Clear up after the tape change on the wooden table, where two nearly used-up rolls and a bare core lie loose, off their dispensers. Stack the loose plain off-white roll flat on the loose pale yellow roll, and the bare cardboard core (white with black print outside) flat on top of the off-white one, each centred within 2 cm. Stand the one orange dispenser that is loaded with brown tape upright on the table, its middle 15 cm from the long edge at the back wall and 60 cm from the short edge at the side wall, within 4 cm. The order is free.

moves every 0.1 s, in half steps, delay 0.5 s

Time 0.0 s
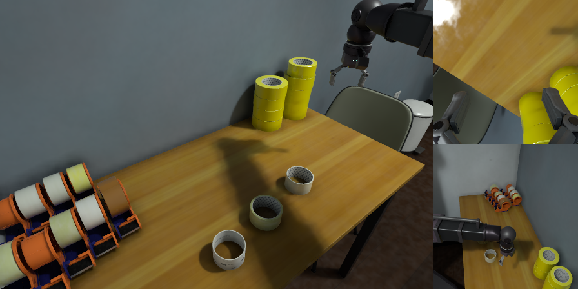C537 R594583433500600500401500517070e603535410

hold
R483500491502498502500
R458500480504494502500
R433500468504490504500
R414500459507488505500
R406498456508486505500
R404498454508486505500
R404498454508486505500
R406500456508486505500
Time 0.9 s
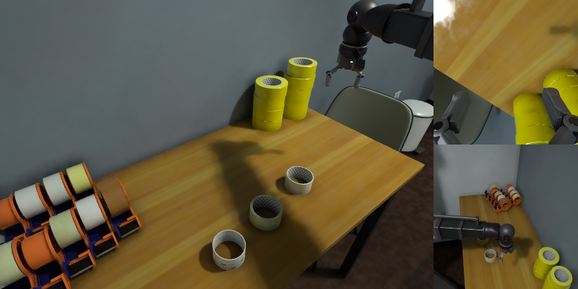C537 R588583430499600502401498514070e599535407

R406498456508486505500
R404498456508486505500
R404496454508486505500
R406496454508486505500
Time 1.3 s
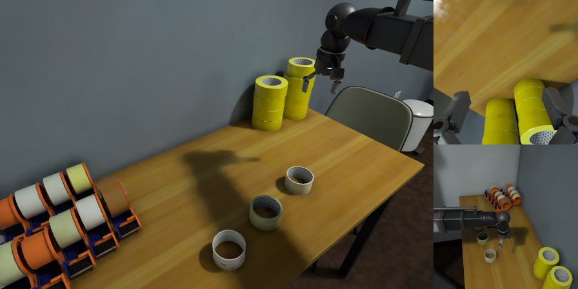C537 R570583422495600507400495504070e584535397

R406496456508486505500
R404496456510486505500
R404496456510486503500
R406496456508486503500
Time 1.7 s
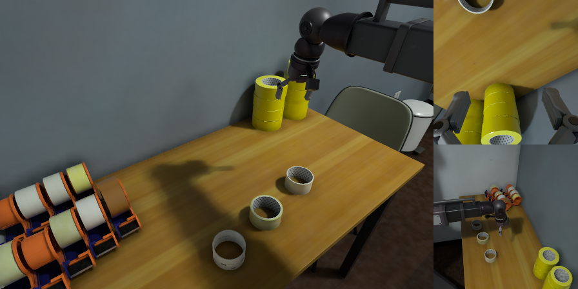C537 R547583410490599514401491492070e569535386

R404496454510486505500
R404496454510486503500
R404494456510486503500
R404494456510486503500
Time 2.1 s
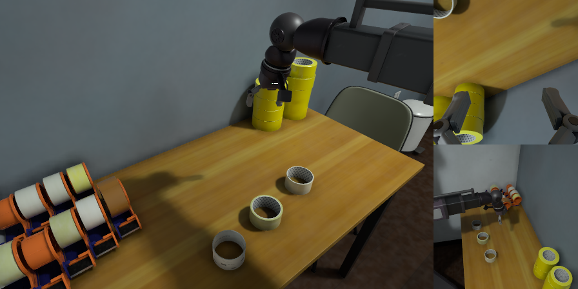C537 R526582400486597520402489481070e553535375

R408494456510488503500
R406494454510488503500
R406492456510486503500
R406492456510486501500
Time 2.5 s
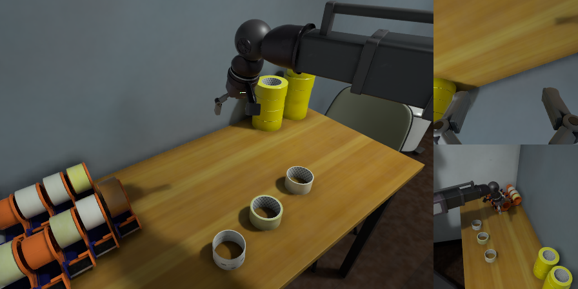C537 R507581391482595525405490471070e536535365

R406492456510488501500
R406492456510488501500
R406494456510488501500
R406492456512486501500
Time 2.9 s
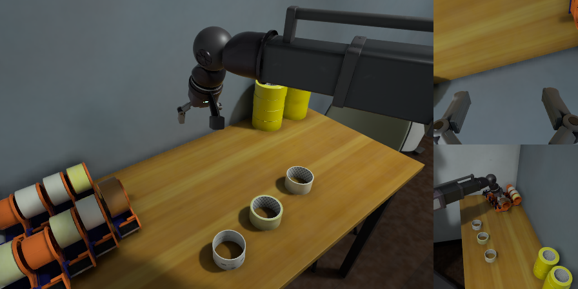C537 R484580380477592531409491460070e519535355

R404492454512486501500
R404492454512488501500
R418492461510490501500
R435494470508492501500
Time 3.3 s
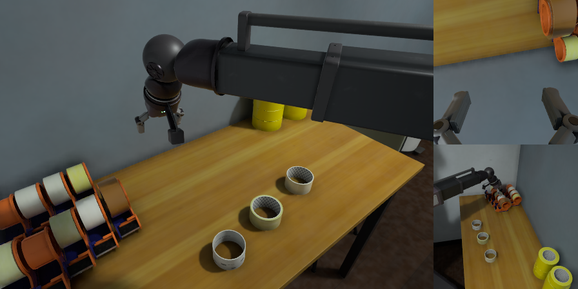C537 R463578370474589536413494451070e501535345

R460496481504494502500
R485498493
hold
hold
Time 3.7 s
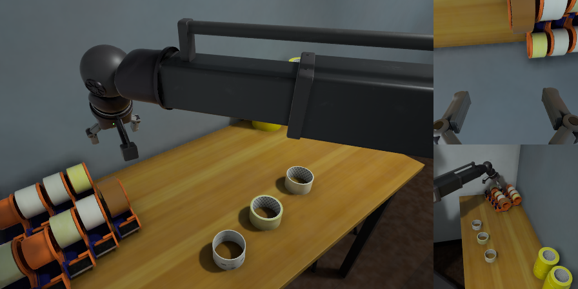C537 R442577360470586541418499443070e483535334

R500500500
R500504500
R500512500e500512500
R500522500e500524500
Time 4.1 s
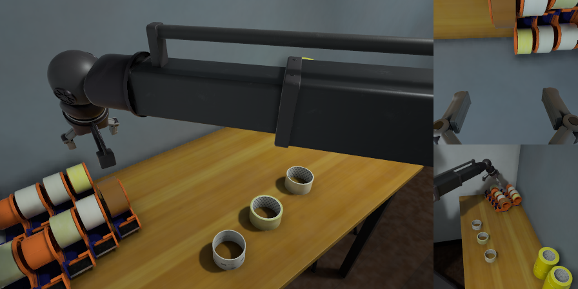C537 R435576356468585543420500440070e475535330

R500534502e500534500
R500544502e498542502
R500554500e496544502
R500558500e494544505
R500554500e496544502
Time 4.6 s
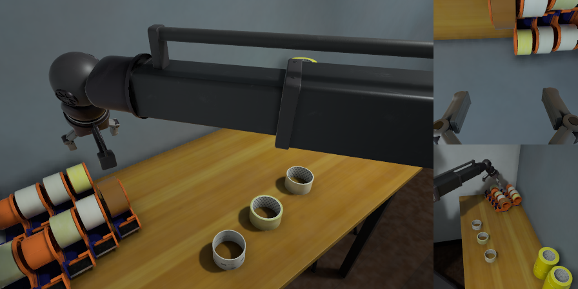C537 R435577356468585543420500440070e475536330

R500552500e498542500
R500552500e500544500
R500554500e498544500
R500552502e498544500
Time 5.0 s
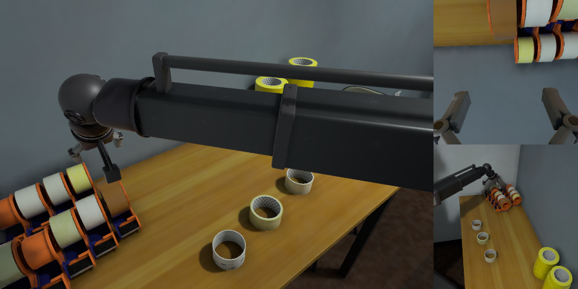C537 R435584356468585542420500440070e475544330

R500552502e500544500
R500552500e500544500
R500554500e500542500
R502552500e500542500
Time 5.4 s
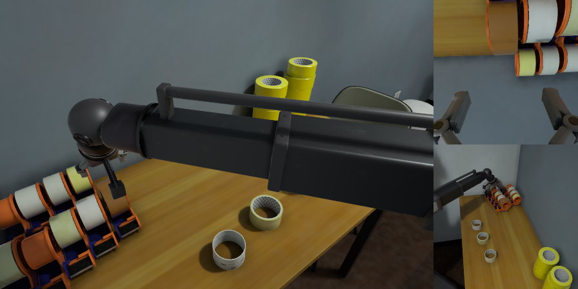C537 R435596356468585541420500440070e475554330

R502554500e500544500
R500552500e500544500
R500552500e498544500
R500546500e500542498
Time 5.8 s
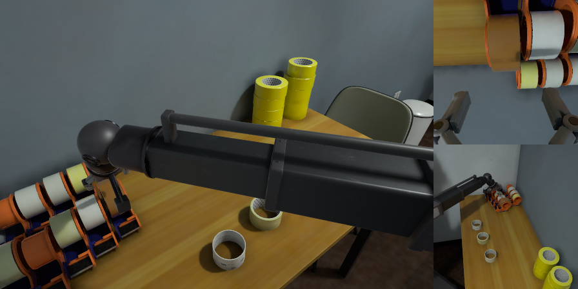C537 R435606356468585541420500440070e474564330

R500536500e502540496
R500524500e502526496
hold
hold
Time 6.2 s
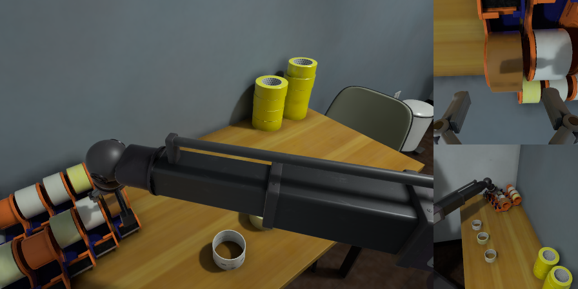C537 R435616356469585541420500440070e475574330

hold
hold
hold
R500492500e500492500
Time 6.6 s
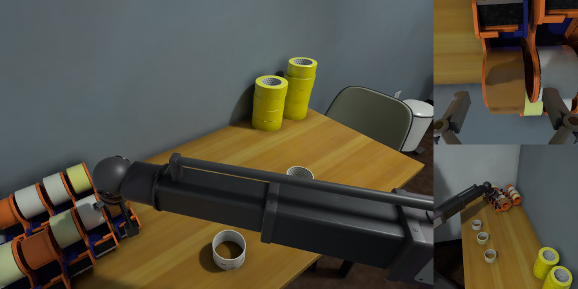C537 R435624356468584543420500440070e475583330

R500482500e500484500
R500480502e500482500
hold
R500498500
hold
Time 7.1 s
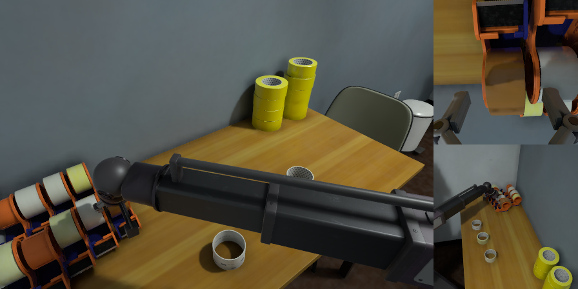C537 R435624356468584543420500440070e475583330

hold
hold
R487500517500502500500
R475498536500504500500
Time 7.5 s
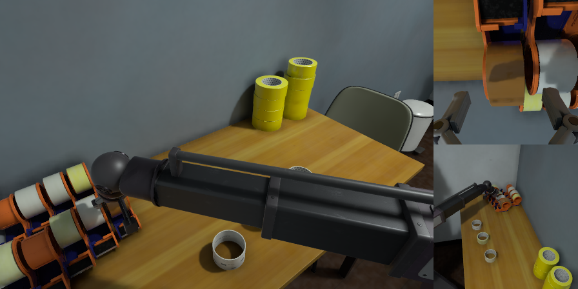C537 R435621356468584543420500440070e475580330

R468500547500504500500
R470500545
R475500536
R482500526
R491500513
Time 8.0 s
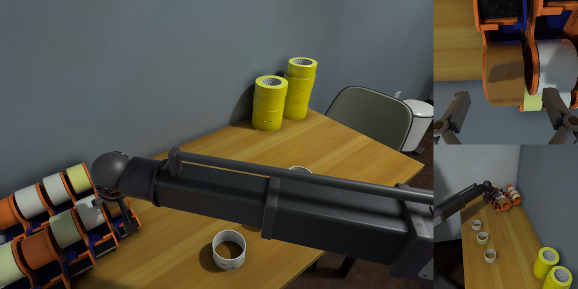C537 R435621357468584543420500440070e474580331

R498500504
R500500502
hold
R500500500500500500469
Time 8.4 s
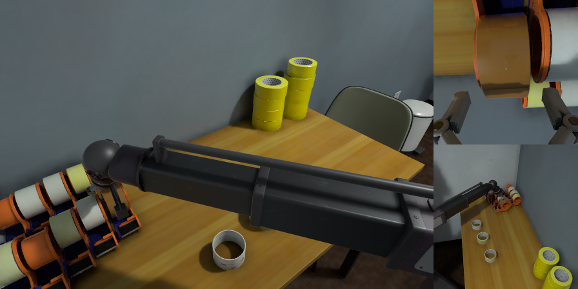C537 R428621367469585543419500442070e467580339

hold
hold
hold
hold
hold
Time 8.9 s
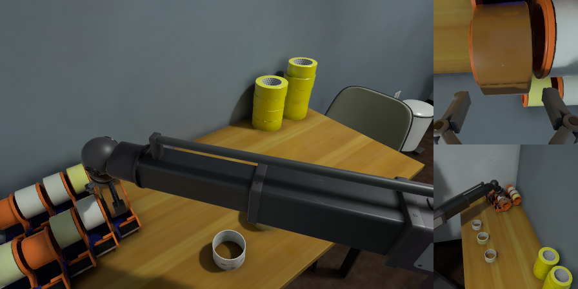C537 R426621369469584543419500442070e466580341

hold
hold
R500496502
R500484502e500484500
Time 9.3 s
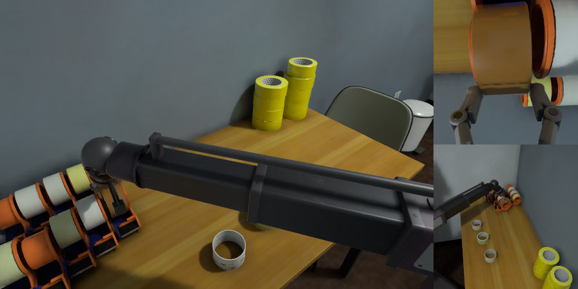C537 R426621368469585543419500442048e466580341

R500470500e500470498
R502464500e500466498
R502474500e500476498
hold
hold
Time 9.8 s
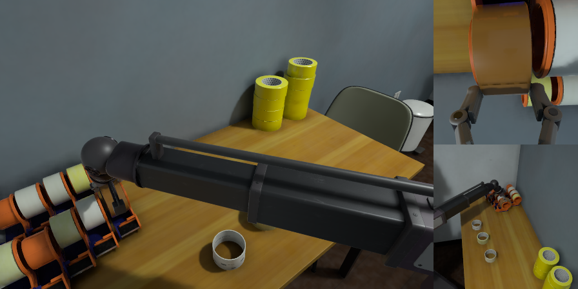C537 R426620369469585543419500442048e466579341

hold
hold
R525498516
R551498536
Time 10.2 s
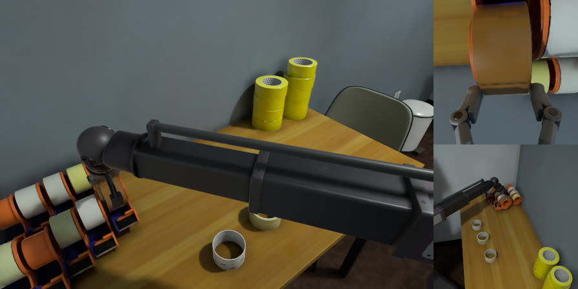C537 R427614369469585543419500442048e466573341

R571498556
R578500565
R581500573
R579498577
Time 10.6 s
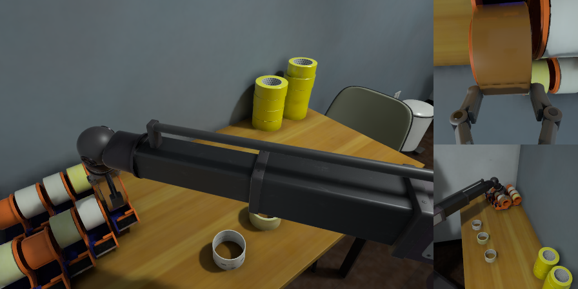C537 R427615369469584543419500442048e466573341

R575498580
R575500580
R575500578
R575498580
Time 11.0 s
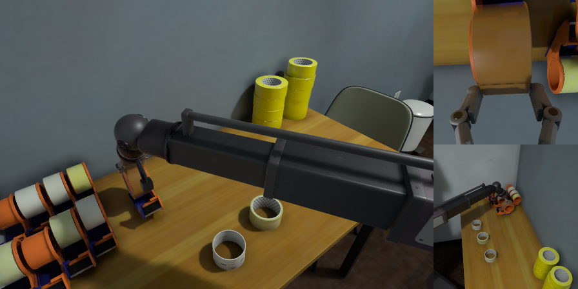C537 R442615382468585543419499442048e479573350

R575498580
R575500580
R573500580
R571500576
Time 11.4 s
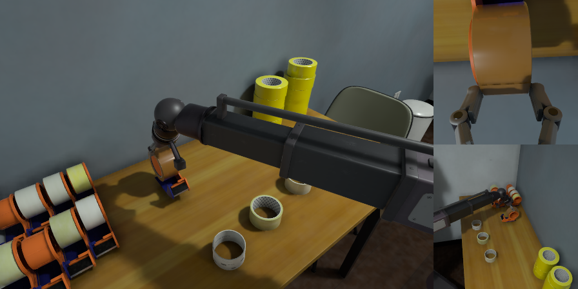C537 R459615399468585543419499442048e494573365

R560500563
R544498546
R524498524
R509500507
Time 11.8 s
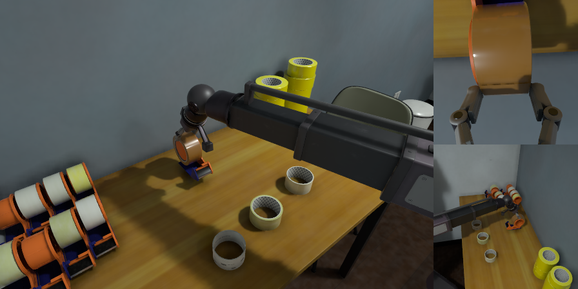C537 R475615417468584543419499442048e509573380

hold
hold
hold
R500500500
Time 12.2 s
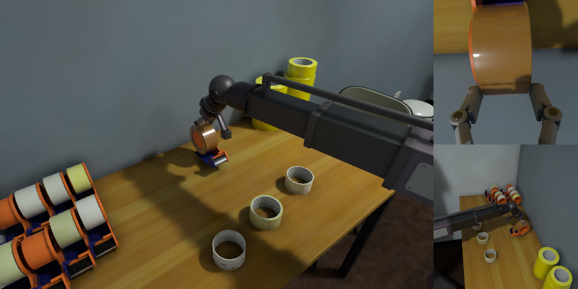C537 R487614429468584543419499442048e520573392

R500510500e500512500
R500524500e500526498
R500532500e500534498
R500528500e500530498
R502516500e500518500
hold
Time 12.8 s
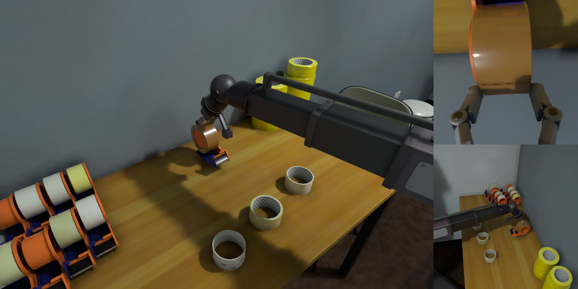C537 R487615430469584543419500442048e521573393

R500500500
hold
hold
R500502500500500498522
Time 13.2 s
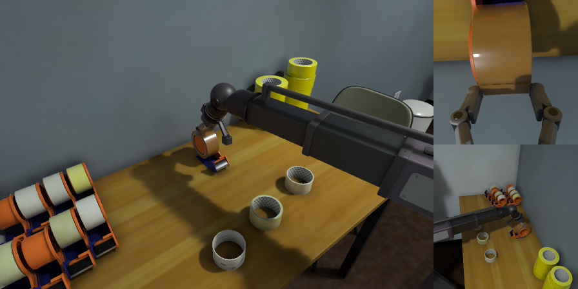C537 R487621430468584544419500442048e521579393

hold
hold
hold
hold
hold
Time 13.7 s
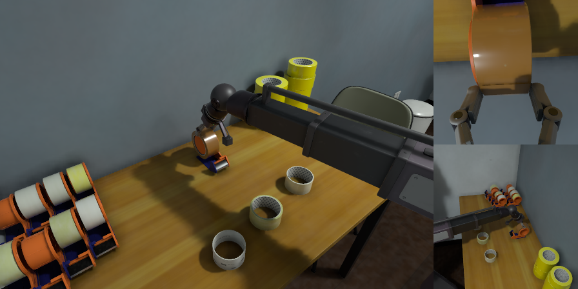C537 R487621430468584544419500442048e521580393

hold
hold
R516500479
R536500453
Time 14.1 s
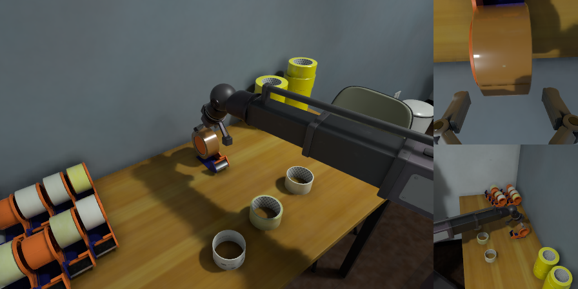C537 R487621430469585544419500442070e521580393

R554498431498504504500
R562500428495510507500
R565502442487526513500
R563502462480542522495
R557504481476548526500
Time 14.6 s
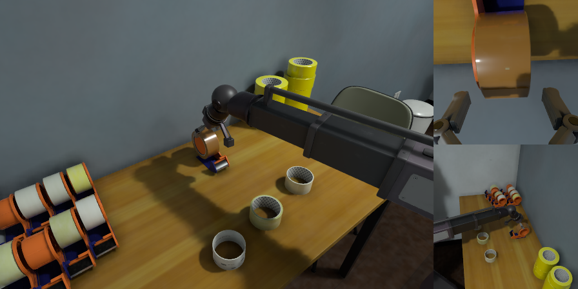C537 R489621427469585543419500442070e522580391

R551504489476550526493
R548504494476550524500
R548504494476550524500
R548502494474550524500
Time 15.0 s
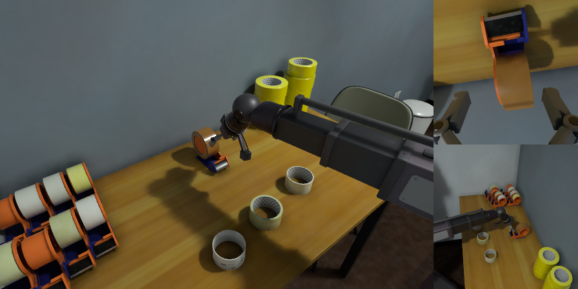C537 R503621413468585542412490454070e536580377

R548502494474550524495
R550502494476550522500
R550502494476550522497
R548502494474552522500
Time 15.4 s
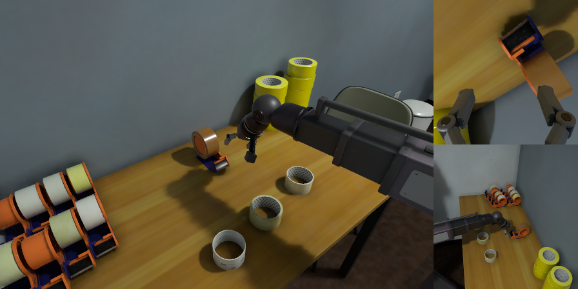C537 R514622411467586539406467494062e547580375

R548502494474552520497
R548502494474552520500
R549502492474552520500
R549502492474552518500
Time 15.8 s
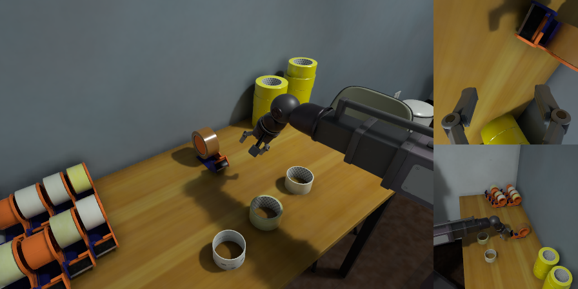C537 R525622409466587535419454536056e558580375

R548502494474552518495
R548502494474552518500
R548502494474552518497
R550502494473552516500
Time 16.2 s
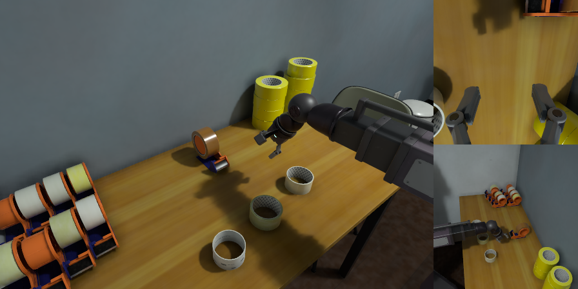C537 R534623408464588531444453568053e568580374

R550502494471552517500
R550502494471552517500
R545502492473550514496
R538502493477544512500
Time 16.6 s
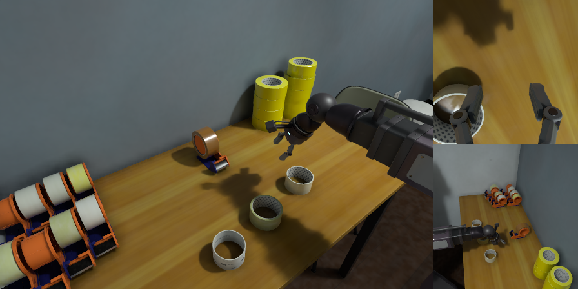C537 R546623406463589527487467593047e578580374

R530500495485532507500
R516500499492516503500
hold
R500500502500500500500
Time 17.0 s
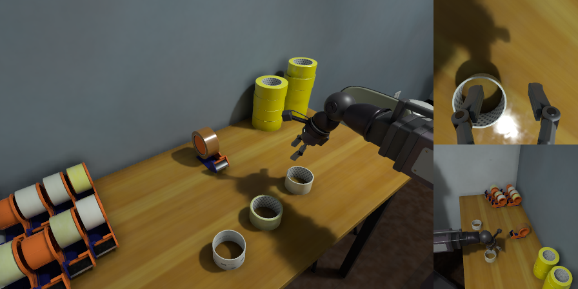C537 R557623405461590522528489595044e588580373

hold
R500502500
R500510500e500510500
R500524500e500524500
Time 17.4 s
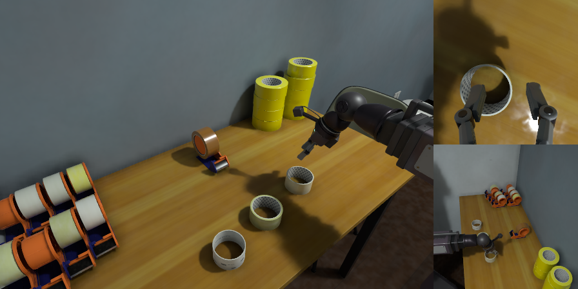C537 R562623404461590521547500588042e593580372

R500540500e498536502
R500552500e496544502
R500558500e494544505
R500554500e496544502
R500552500e498544502
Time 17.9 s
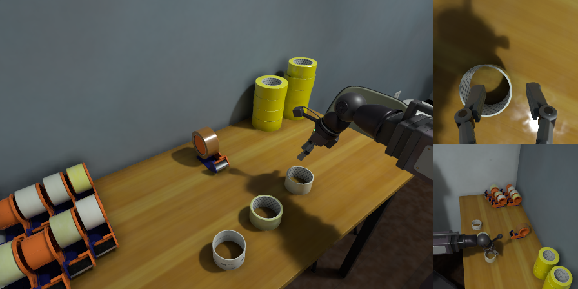C537 R562624404461590521547500589042e594580373

R500544500e502542500
R500530500e504532500
R500510500
hold
